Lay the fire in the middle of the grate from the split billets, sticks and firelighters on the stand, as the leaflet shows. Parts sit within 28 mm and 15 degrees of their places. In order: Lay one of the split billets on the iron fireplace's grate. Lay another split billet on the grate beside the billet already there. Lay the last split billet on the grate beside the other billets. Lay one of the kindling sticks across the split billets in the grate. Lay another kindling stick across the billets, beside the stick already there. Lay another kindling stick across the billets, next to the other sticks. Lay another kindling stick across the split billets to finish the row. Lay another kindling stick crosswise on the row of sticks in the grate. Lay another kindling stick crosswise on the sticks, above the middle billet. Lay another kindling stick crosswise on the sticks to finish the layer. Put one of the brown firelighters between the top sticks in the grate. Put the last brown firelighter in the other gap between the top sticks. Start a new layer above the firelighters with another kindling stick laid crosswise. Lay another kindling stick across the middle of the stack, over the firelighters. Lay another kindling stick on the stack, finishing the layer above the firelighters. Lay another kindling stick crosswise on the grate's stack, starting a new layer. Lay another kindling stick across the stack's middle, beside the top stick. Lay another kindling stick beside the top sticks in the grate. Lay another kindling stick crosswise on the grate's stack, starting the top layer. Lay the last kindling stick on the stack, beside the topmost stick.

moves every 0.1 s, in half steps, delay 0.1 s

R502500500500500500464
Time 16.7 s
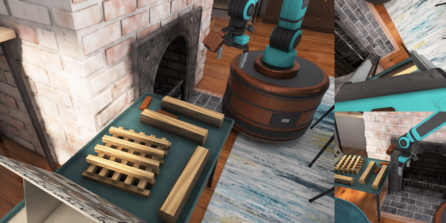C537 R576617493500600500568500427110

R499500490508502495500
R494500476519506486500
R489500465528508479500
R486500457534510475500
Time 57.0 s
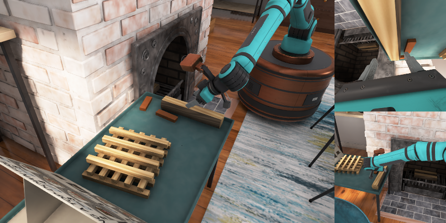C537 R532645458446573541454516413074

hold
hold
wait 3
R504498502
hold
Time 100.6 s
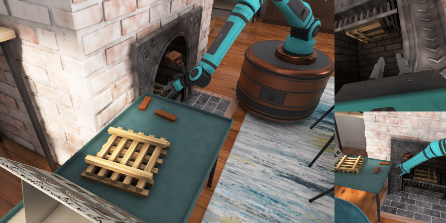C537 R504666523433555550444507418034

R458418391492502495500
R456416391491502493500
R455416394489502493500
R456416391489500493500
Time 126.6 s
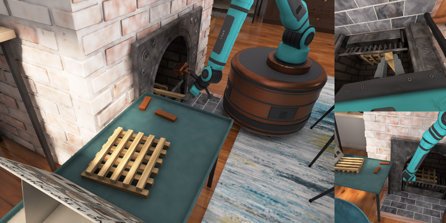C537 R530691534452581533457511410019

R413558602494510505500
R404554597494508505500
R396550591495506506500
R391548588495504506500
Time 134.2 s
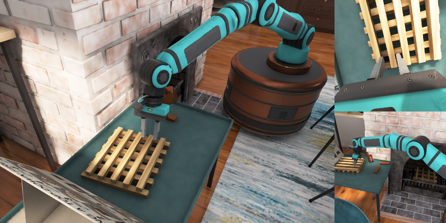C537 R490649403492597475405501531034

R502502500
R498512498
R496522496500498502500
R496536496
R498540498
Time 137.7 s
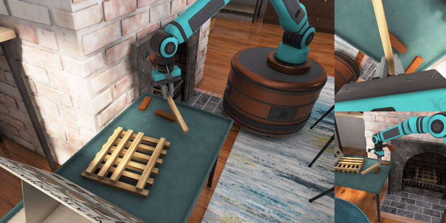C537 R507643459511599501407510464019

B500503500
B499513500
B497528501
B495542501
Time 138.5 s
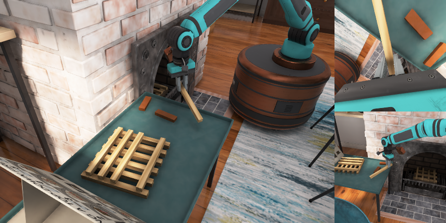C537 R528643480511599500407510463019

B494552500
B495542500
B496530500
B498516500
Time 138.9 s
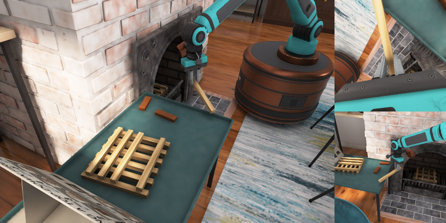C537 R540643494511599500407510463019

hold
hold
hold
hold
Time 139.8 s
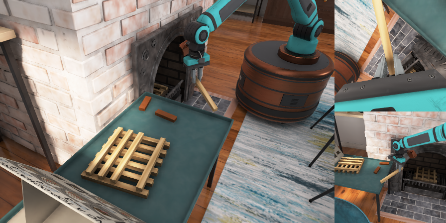C537 R542644496511599501408511462019

R517564581515470493500
R517580599517464490500
R515590607519460490500
R514596609521460490500
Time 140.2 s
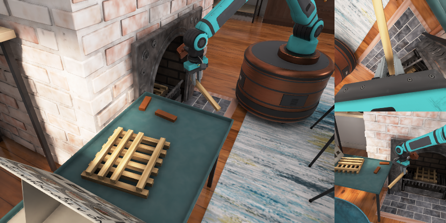C537 R544655511514598513418519447019

R509598608521460490500
R505600608519460490500
R497598607519460490500
R487596608519458490500
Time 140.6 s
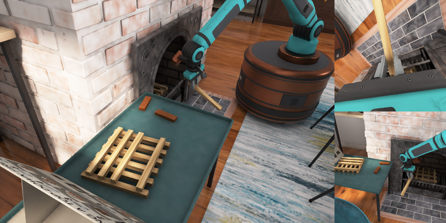C537 R544672529516595527433530432019

R475592607519456490500
R465586603517456490500
R453578601517456492500
R440570596517456492500
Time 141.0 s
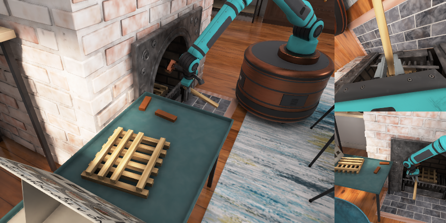C537 R539687546512591540454541421019

R429562588517454492500
R423556583515454493500
R417550580515454493500
R412544576516454495500
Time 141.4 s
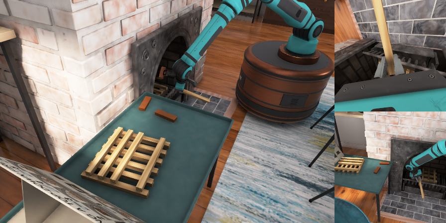C537 R527697560505586551478551417019

R408542574518454494500
R404538573518454494500
R402538569517454492500
R397534567517456492500
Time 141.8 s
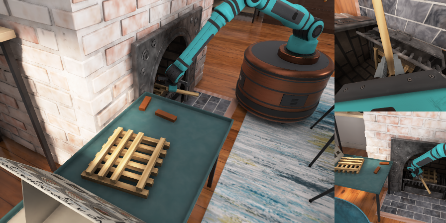C537 R511704573494581559503559419019

R395532563517456492500
R391528562519456492500
R387524558519456492500
R380520555521456490500
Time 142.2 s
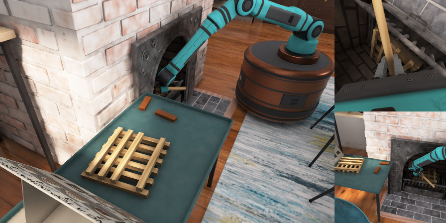C537 R493709583483575564526566430019

R376518551521456490500
R372514549521456488500
R369514546519456488500
R367514546517454488500
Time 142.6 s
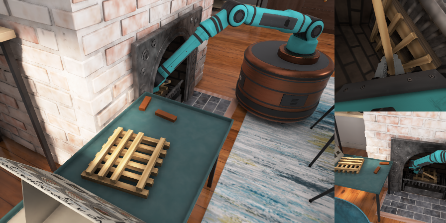C537 R472712591472569567547571447019

R369520546511454491500
R375526545505454492500
R399534543495460492500
R427540535486468495500
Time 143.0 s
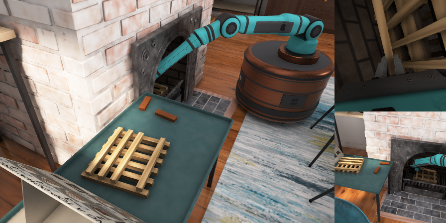C537 R451717598460568561563569464019

R456538524486480497500
R479536512488488499517
R492522503
R500510502
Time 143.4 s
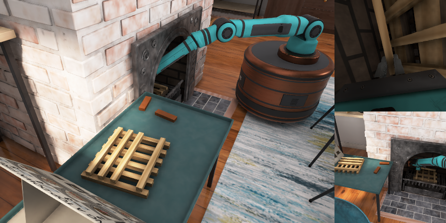C537 R446723601456573552567565465019

hold
hold
hold
R504496500
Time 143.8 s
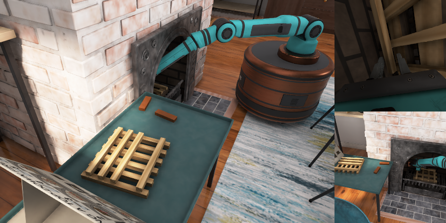C537 R445724601456573552567565465036

R511484491
R522470480504500502500
R543450464514500499500
R562438454524500498500
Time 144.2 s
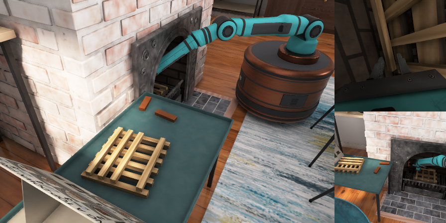C537 R448720599456572554567566467036

R588434450529496491500
R606434453527490486500
R613440462518484480500
R604452471508482479500
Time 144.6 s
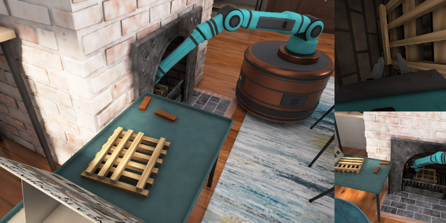C537 R464709591457566562573566480036

R573470484503488484500
R541484492
hold
R506498499500500498500
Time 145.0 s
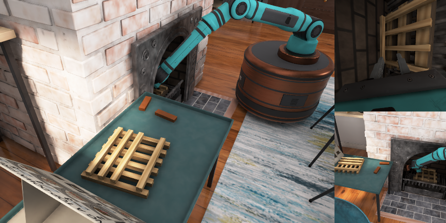C537 R473706589458568560578561485036

hold
hold
R534488495499502494497
R567476490499502488497
R603462483498504482500
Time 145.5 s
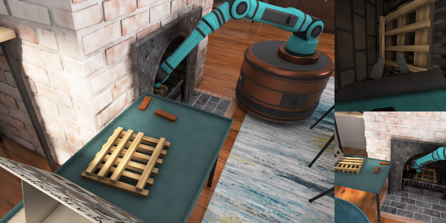C537 R475705589460569560579559485033

R623454479496504478500
R632448472496506478500
R636444466494506478500
R628440453494506478500
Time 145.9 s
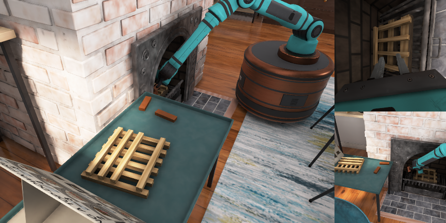C537 R495698585469574560585550483033

R621438439492506479500
R603434419488506483500
R586430404487506487500
R567428392483508489500
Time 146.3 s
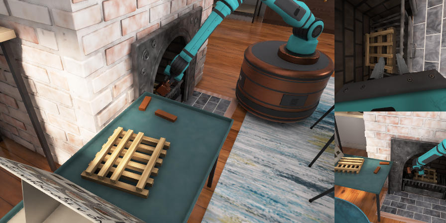C537 R514688575478580557589540478033

R552426383481510492500
R537426376479510494500
R529428371479510494500
R521430368477508494500
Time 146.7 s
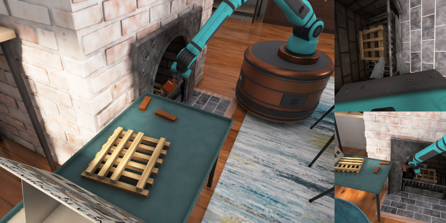C537 R522675556485586549590533470033

R514432366476508496500
R510436363476506496500
R504442361476506496500
R500448357475504494500
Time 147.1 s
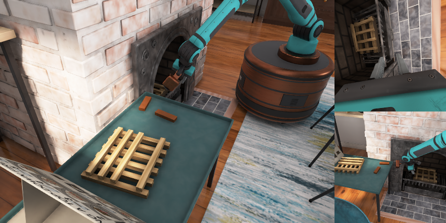C537 R524665534489592538589526463033

R495454356477504494500
R493458354477502494500
R493462352475500494500
R489466354475500492500
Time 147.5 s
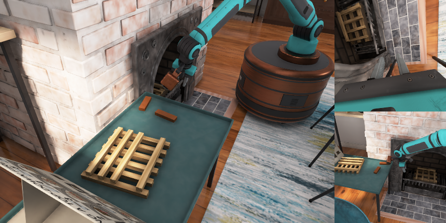C537 R524657510493596526589518458033

R489466352473500492500
R487470353473500492500
R487470355473498494500
R488472365475498494500
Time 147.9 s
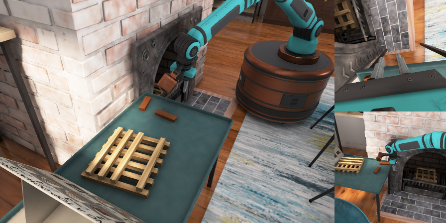C537 R522651486497599512590508456033

R490476384478498496500
R493484424
R499492460490500499500
hold
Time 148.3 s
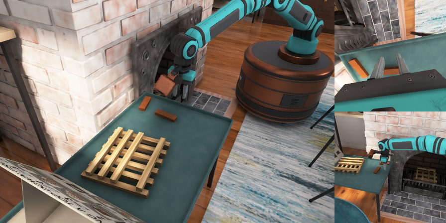C537 R520648468500600501590501457033

hold
hold
hold
B499496501
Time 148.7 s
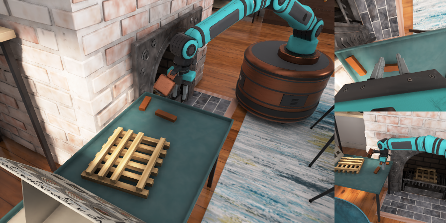C537 R520648467500600500590500457033

B497490502
B495482503
B493475505
B491468506
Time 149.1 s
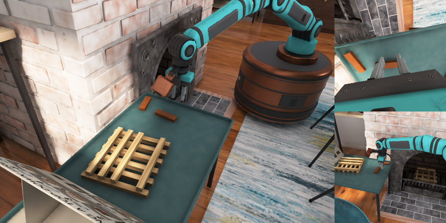C537 R516647461500600500591500458033

B488462507
B487456508
B487452510
B488449511
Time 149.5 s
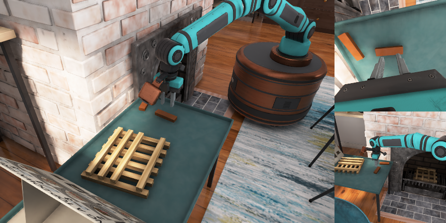C537 R503647448500600500592500460033

B487446511
B486444511
B486443512
B486443512
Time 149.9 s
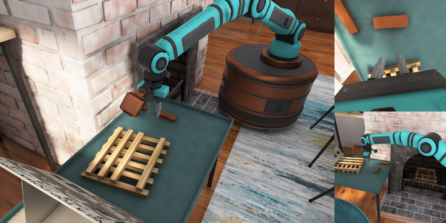C537 R488648430500600500593500463033

B486445511
B487447511
B487450510
B488454509
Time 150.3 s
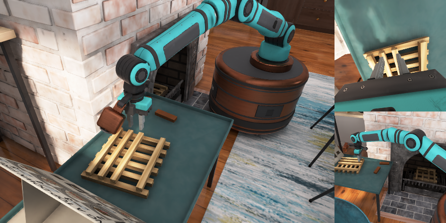C537 R474648410500600500594500466033

R500500502 B489459508
B491463509
B492470506
B494478504
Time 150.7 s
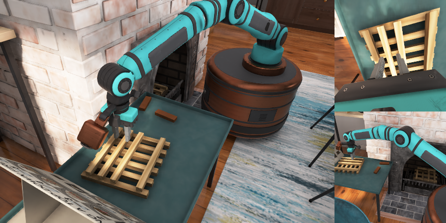C537 R465647397500600500595500468033

B496485503
B498492502
hold
hold
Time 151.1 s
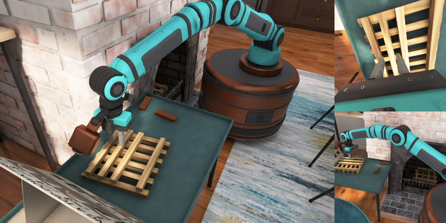C537 R462647394500600500595500469033

R502502500 B500500500
R503516494
R505532488
R505548490
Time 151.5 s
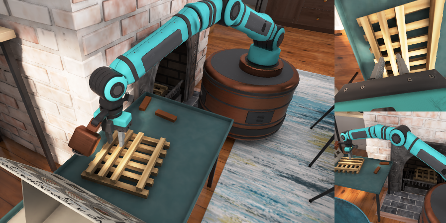C537 R463649393500600500595500469033

R503554494
R502546498
R502536500
R502522502
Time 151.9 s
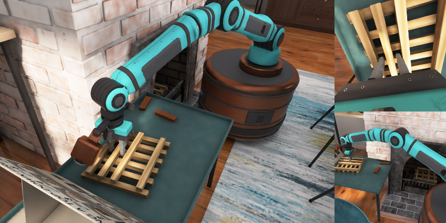C537 R463657392500600500595500469033

R502512502
hold
R502500500500500500477
hold
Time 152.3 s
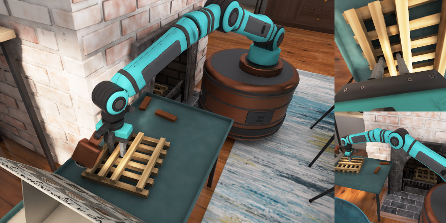C537 R463659392500600500595500469019

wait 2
R502498500
R502484502
R500468504
R497448514
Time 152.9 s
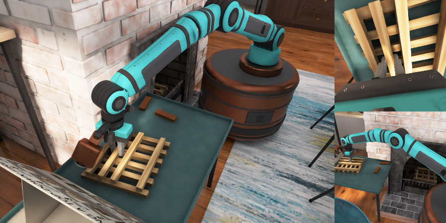C537 R463657392500600500595500469019

R490440529502500502500
R480440552502500504500
R470444573503502506500
R460458592505502506500
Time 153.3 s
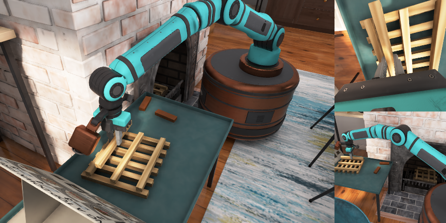C537 R460647399499600501595502469019

R453468603505502506500
R455480600505502506500
R461486588503502506500
R475490558
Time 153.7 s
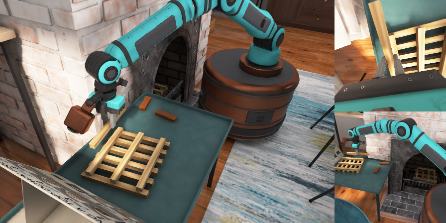C537 R452643415496600503594505467019

hold
R497498510
hold
hold
